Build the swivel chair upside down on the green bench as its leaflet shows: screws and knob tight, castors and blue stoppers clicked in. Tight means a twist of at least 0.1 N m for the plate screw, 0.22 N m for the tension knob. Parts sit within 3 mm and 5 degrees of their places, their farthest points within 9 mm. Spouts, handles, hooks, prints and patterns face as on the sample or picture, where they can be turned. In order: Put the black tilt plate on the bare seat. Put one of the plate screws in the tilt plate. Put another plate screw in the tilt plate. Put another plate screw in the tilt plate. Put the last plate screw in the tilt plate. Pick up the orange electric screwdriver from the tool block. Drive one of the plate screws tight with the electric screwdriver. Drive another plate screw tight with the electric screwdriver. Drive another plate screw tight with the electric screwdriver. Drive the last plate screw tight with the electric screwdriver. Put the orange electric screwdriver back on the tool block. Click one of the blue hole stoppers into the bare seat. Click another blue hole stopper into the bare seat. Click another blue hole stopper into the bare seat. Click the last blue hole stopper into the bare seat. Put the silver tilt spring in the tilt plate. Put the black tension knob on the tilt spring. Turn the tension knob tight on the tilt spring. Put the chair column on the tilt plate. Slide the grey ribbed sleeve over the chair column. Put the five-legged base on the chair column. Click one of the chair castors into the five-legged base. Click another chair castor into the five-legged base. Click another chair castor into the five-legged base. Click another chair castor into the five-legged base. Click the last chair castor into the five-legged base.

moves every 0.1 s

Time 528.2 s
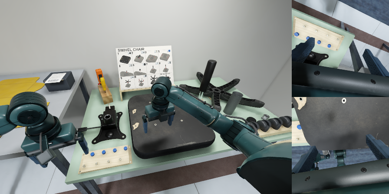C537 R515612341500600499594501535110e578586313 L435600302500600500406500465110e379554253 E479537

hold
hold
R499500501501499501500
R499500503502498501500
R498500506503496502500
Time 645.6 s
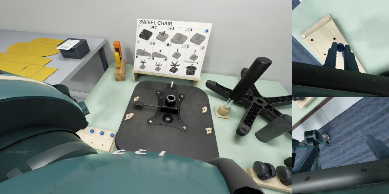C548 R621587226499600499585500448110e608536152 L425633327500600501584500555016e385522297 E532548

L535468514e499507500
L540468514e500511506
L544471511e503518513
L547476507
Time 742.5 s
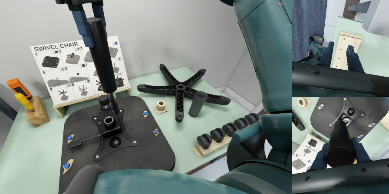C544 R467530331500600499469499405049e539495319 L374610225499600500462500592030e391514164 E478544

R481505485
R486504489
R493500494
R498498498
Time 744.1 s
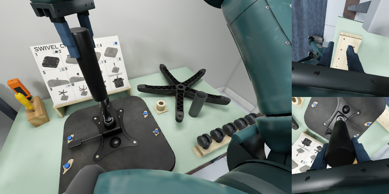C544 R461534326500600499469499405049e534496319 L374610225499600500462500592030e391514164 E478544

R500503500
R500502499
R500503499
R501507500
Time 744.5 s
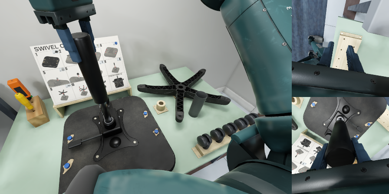C544 R461537326500600499469499405049e535497320 L374610225499600500462500592030e391514164 E478544

R501511500
R500518500
R499522501
R499523501499500500500
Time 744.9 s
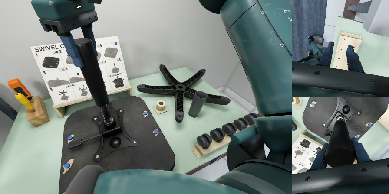C544 R461540326499600499469499405049e535499321 L374610225499600500462500592030e391514165 E478544

R500522501
R500516500
R499511500
hold
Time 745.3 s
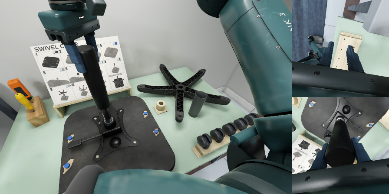C544 R461544326499600499469499405049e536500322 L374610225499600500462500592030e391514165 E478544

hold
R500512500
R499515500
R499517501
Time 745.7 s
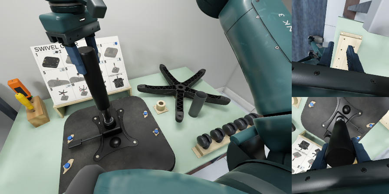C544 R461545326499600499469499405049e536501322 L374610225499600500462500592030e391514165 E478544

R499516501
R499517501
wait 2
R499512500
R500506500
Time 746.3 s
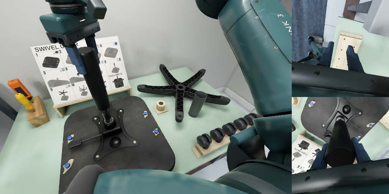C544 R461545326499600499469499405049e536501323 L374610225499600500462499592030e391514165 E478544

R500501500
R500500500499500500525
R500499500
hold
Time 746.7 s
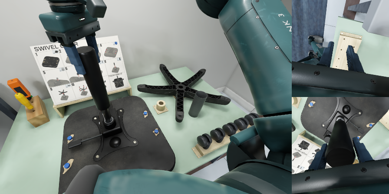C544 R461544326499600499469499405059e536501322 L374610225499600500462500592030e391514164 E478544

hold
hold
hold
R502500499
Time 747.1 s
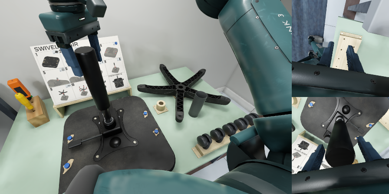C544 R461545326499600498469498405074e536501322 L374610225499600500462500592030e391514164 E478544

R512498495
R525497492501500500520e526493501
R539497490501501501500e541493501
R548500489501501502500
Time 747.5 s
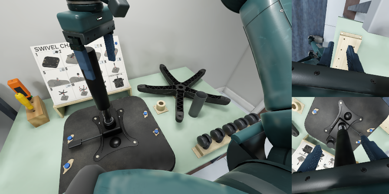C544 R474544322498600500468499405093e547499323 L374610225499600500462500592030e391514164 E478544

R551508495503502504500
R550515503505504507500
R549520509505505508500
R548522511505506509500
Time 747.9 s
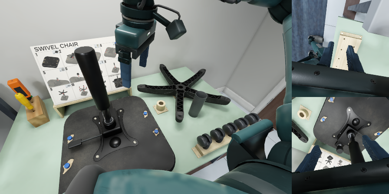C544 R495550324488599508462502407094e574504322 L374610225499600500462500592030e391514164 E478544

R547524511506506509500
R547524512507505509500e560531478
R547522512506505509500e559533470
R547522512506506509500
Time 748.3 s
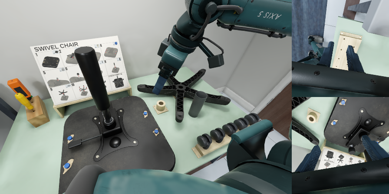C544 R516560329475595519454505411094e601518313 L374610225499600500462500592030e391514164 E478544

R547522512506506509500
R548523512506506508500
R548523512507506508500
R548522512507506509500
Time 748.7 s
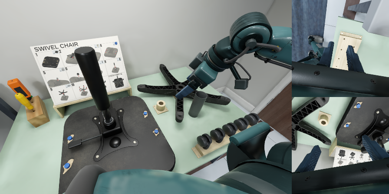C544 R536570334464588531445507416094e621537291 L374610225499600500462500592030e391514164 E478544

R548522512506506509500e523543434
R548522511506506509500e514538433
R548522512507506509500e506531436
R548522512507506509500e499527443
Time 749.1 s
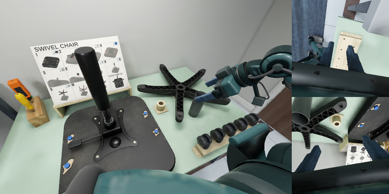C544 R557579339456579543437507422094e628553262 L374610225499600500462500592030e391514164 E478544

R547523513506506509500e495525452
R545525514506506510500e492522462
R540529518507506510500e491520474
R533534523508506510500e491520486
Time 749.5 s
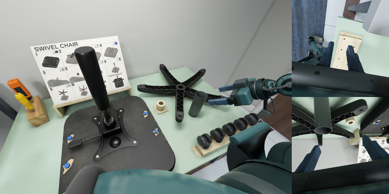C544 R576591347449566555430504429094e624564245 L374610225499600500462500592030e391514164 E478544

R523538526508506510500e492520498
R514538527507506509500e492522506
R506529522505505506500e494518509
R502519514503503504500
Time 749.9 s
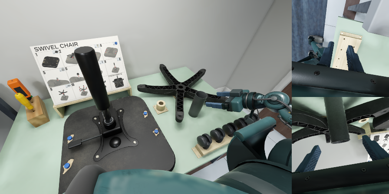C544 R582605357447555564424502435094e621572247 L374610225499600500462500592030e391514164 E478544

R500509507
hold
hold
hold
hold
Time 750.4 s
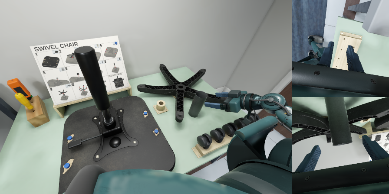C544 R582606358446554565423501436094e621573248 L374610225499600500462500592030e391514164 E478544

R493506508500500500497
R487512515
R486513516
R488511514500500500497e499502516
